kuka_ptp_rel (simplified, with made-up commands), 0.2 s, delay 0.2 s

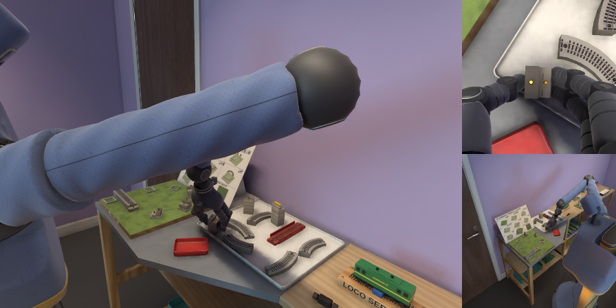R joints 118 42 -123 136 -54 -17 -119, 634 -129 42, 37 19 -91, 46 -89 0, 33, tips 0 -29 176, 15 26 178, -15 26 178. Torso joints 603. Camera 98 -824 566, 63 72 -29, 76 -66 2

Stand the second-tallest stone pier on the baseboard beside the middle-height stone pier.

PTP_REL {A1 1.24, A2 -0.14, A3 0.84, A4 0.20, A5 -0.80, A6 1.56, A7 0.91}
GRIP(14.1)
SET_thumb({thumb_x 0.0, thumb_y 15.2, thumb_z -6.5})
SET_index({index_x 0.0, index_y -11.2, index_z -5.5})
SET_middle({middle_x 0.0, middle_y -11.0, middle_z -4.6})
